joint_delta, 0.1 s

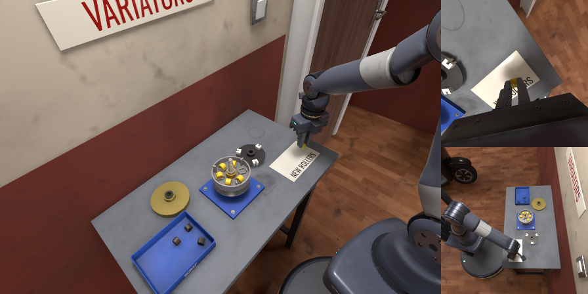R joints 7 31 95 1 54 1, 475 -50 55, 0 1 -100, -15 -99 -1, 14. Torso joints 467. Camera 108 459 631, 63 -32 -71, -51 -86 -6

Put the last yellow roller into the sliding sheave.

R452449492520547729486
